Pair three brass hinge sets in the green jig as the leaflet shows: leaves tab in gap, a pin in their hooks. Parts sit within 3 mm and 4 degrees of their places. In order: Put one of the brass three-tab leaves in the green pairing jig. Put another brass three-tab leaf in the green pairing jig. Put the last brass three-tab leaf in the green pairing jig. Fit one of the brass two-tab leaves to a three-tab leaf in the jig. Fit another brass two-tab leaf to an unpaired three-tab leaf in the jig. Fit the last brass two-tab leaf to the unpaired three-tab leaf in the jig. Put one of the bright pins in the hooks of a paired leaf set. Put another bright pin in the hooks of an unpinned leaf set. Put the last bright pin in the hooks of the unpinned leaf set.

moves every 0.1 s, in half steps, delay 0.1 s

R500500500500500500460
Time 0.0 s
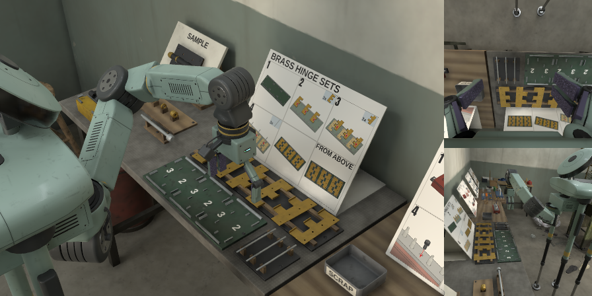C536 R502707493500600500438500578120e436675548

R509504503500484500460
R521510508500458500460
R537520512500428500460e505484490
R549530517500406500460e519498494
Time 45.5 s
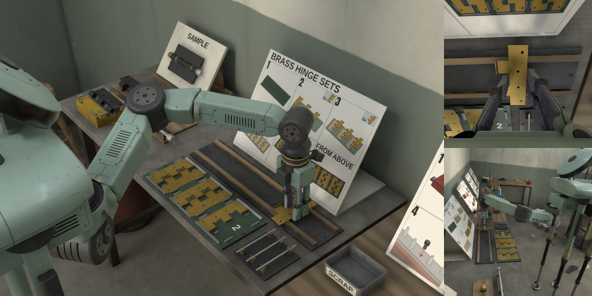C536 R537749523500600500558499418032e450688549

R457464488
R432476481500498500500e445486512
R417490475501498502500
R408500471501498502500e433510520
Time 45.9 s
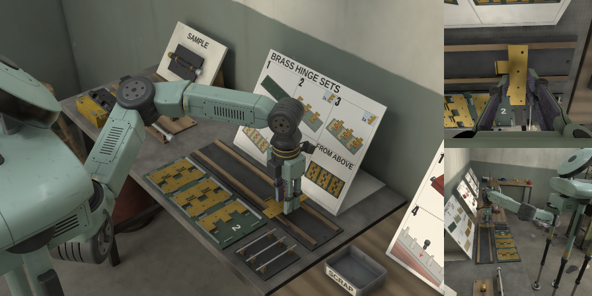C536 R527742520501600500558500419032e440684551

R410500473499498502500e436526523
R413502474499496502500e437522519
R420502476
R435504480
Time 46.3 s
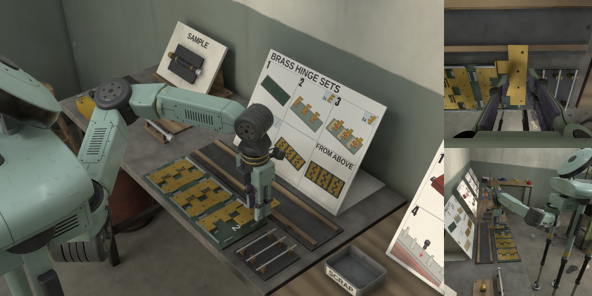C536 R509743515501600501560500420032e426687555

R452508485
R475520493
R491528497
R500526500
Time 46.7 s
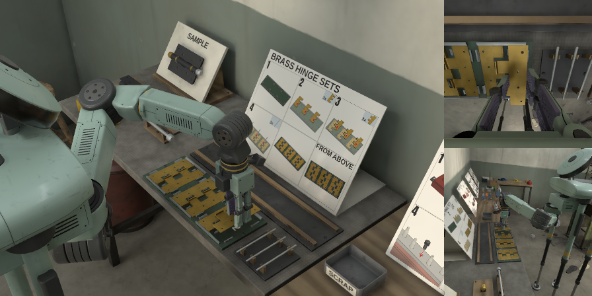C536 R501745512500600500560500420032e422688555

R500518500
R500510500
hold
hold
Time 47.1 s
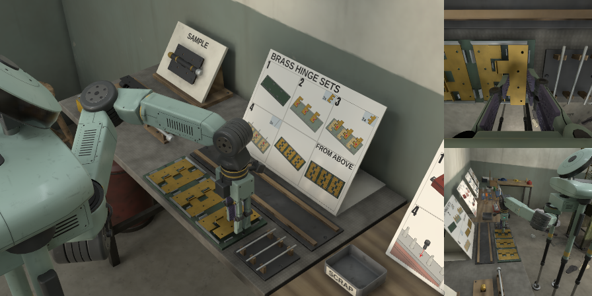C536 R501749512500600500560500420032e422690556

hold
R500504500500498500500
R500508500
R500510500
R500510500
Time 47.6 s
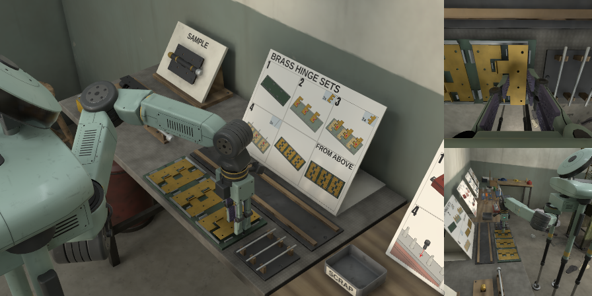C536 R501750512500600500561500421032e422690556

hold
hold
R500500500
hold
R500500500500500500510
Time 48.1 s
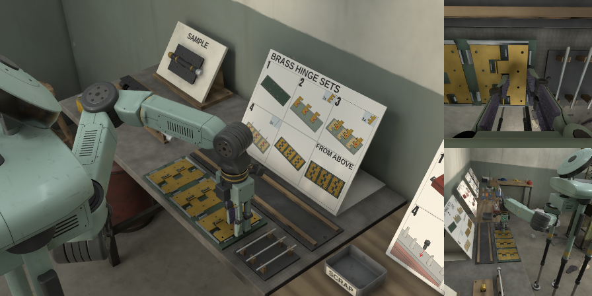C536 R501751512500600500561500421032e422690556

R500500500500500500503
hold
hold
hold
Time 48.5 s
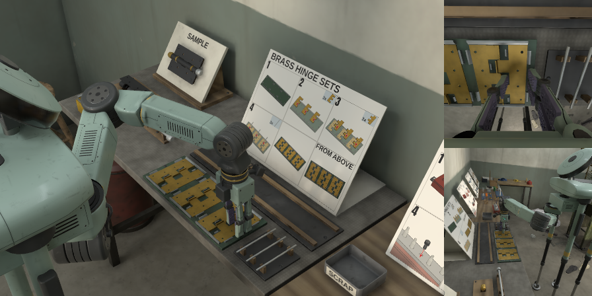C536 R501751512500600500561500421035e422690556

hold
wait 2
R500482500
R503466495
R516456476
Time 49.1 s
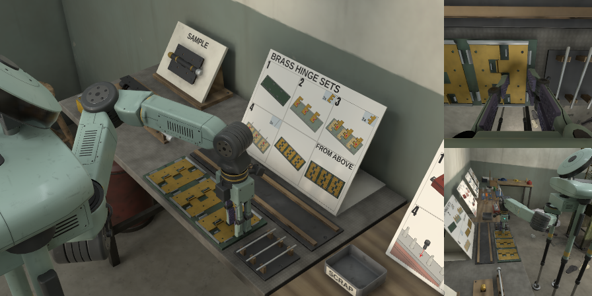C536 R501749512500600500561500421035e422689555

R534462454
R555476431
R566492413e606486477
R572500405e623520478
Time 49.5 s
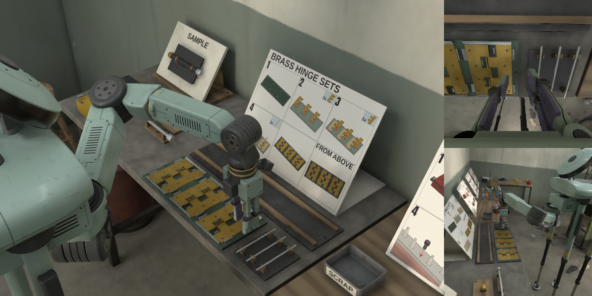C536 R509742502500600500561500421035e437684552

R569502408e617522471
R555502427e587510470
R537502449
R521506473
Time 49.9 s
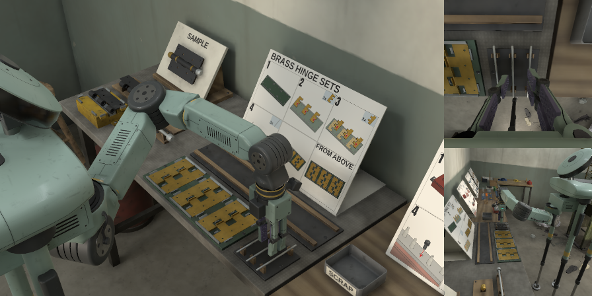C536 R521743485499600500561501421035e457686546

R508512491
R500512500
R498510501
hold
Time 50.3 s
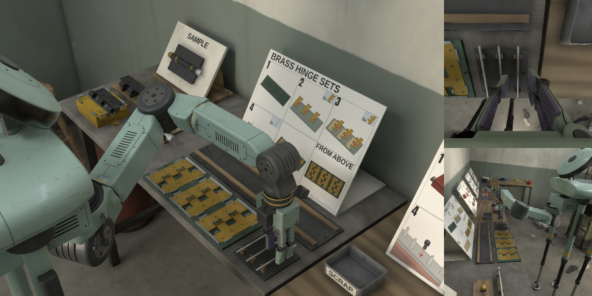C536 R523745483500600500561501421035e458687545

hold
hold
R500508500499500498479
R500518500
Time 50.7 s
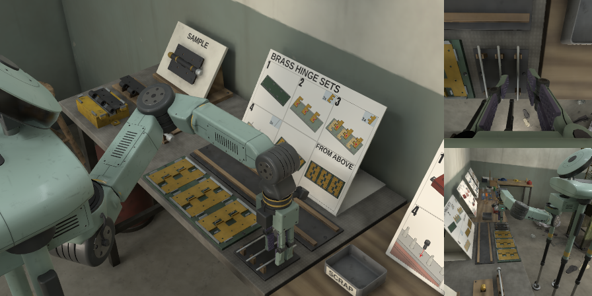C536 R523746483500600500561500421035e458687545

R500520500
R500514500
R500508500
hold
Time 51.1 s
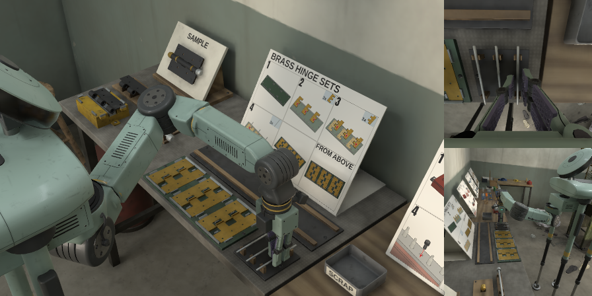C536 R523749483500600500561500421014e458689546

hold
hold
R500500500500500500485
hold
hold
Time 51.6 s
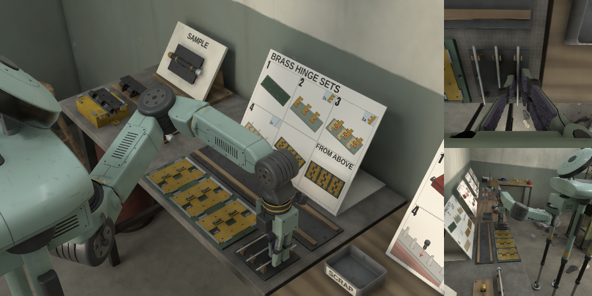C536 R523749483500600500561500421006e458689546

hold
hold
hold
R500490500
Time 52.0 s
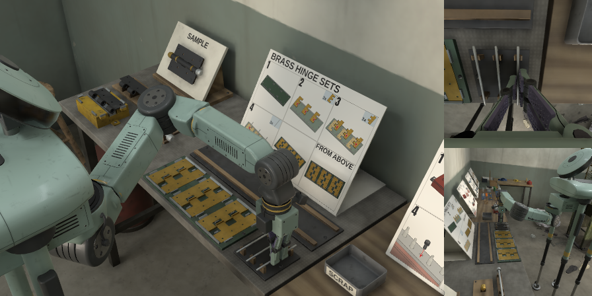C536 R523749483500600500561500421003e458689546

R500474500
R491466511
R476472532
R458484556
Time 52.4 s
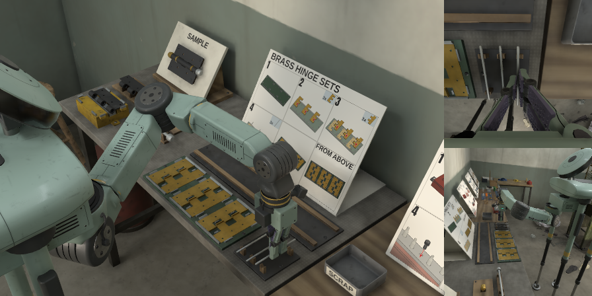C536 R521743485501600500561500421003e454687547

R443492575
R435498589e399518539
R433500589e397524533
R433502589e401524524
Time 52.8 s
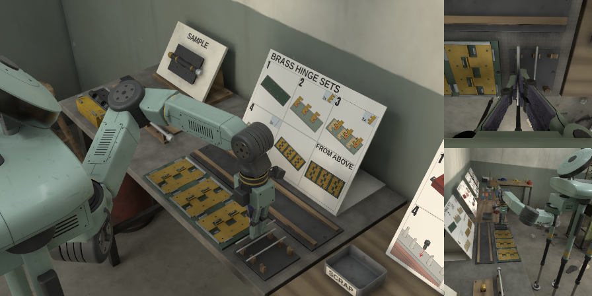C536 R509742502501600500561499421003e434690554

R436500586
R445502573
R457506557
R472514538
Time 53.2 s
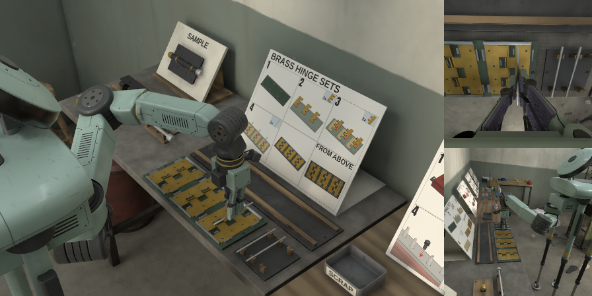C536 R497743517501600500561499421003e416694557

R490522516
R499524502
R499520498
R500512500
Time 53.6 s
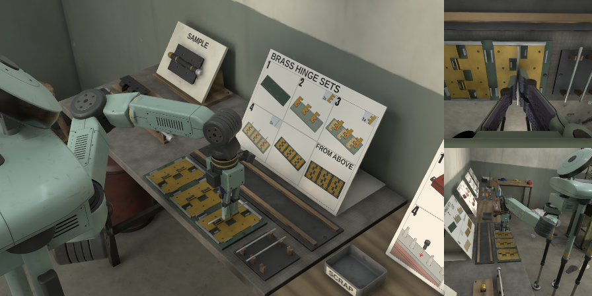C536 R495747519500600500561500420003e414696557

hold
hold
hold
R499504498
R499508498
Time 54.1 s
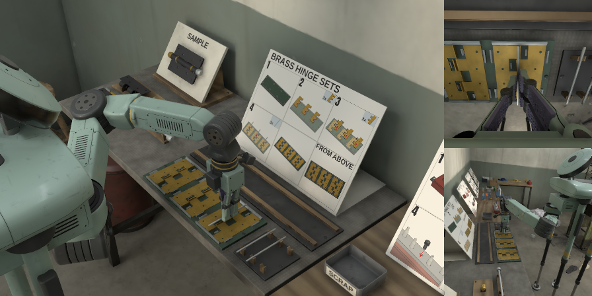C536 R495748519500600500561500421003e414697558

R500510500
R500510500
R500506500
hold
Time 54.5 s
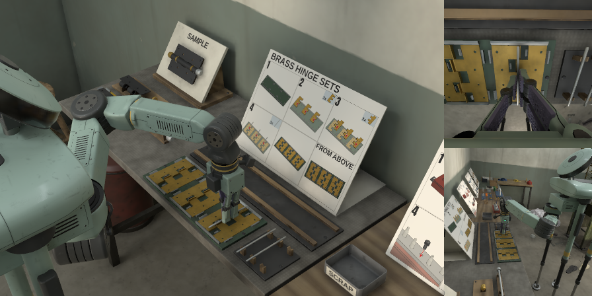C536 R495750519500600500561500421003e414697558

hold
R500500500501500502510
R500500500501500502508
R500500500500500500500
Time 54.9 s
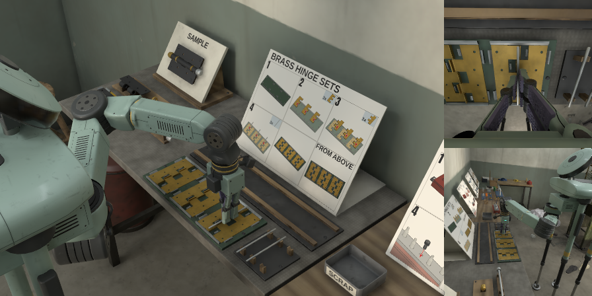C536 R495750519500600500561500421008e414697558

hold
hold
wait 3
R500482500
R503466495
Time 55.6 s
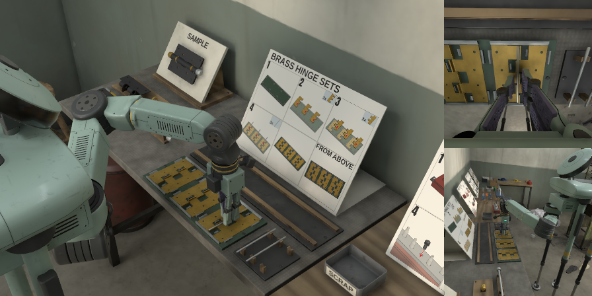C536 R495750519500600500561500421014e414697558

R518462478
R534470454
R552484430
R564492414e606478485
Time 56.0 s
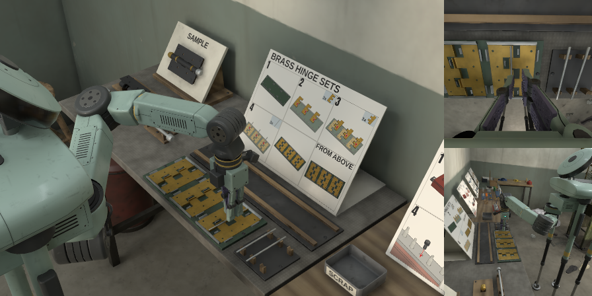C536 R500743513500600500561500421014e424691556

R570500408e615484478
R567500411
R555500427
R539502449
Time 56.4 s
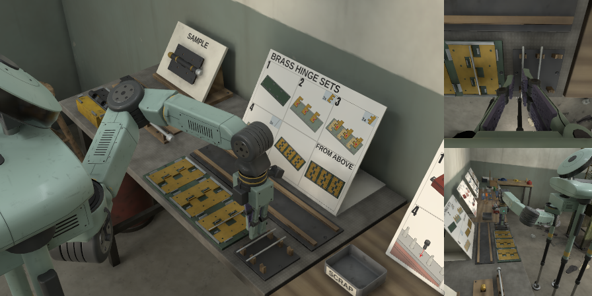C536 R514743495499600500561501421014e446687551

R520508475
R506512492
R500512500
R498510501
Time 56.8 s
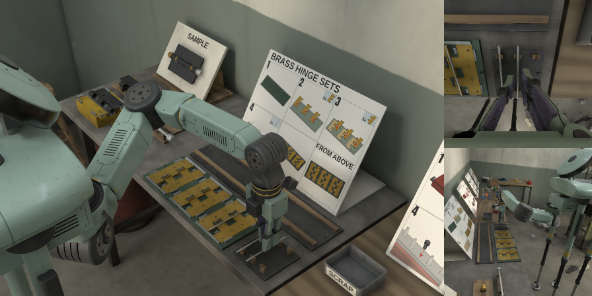C536 R518744490500600500561500421014e450688549

hold
R500502500500502500500
hold
hold
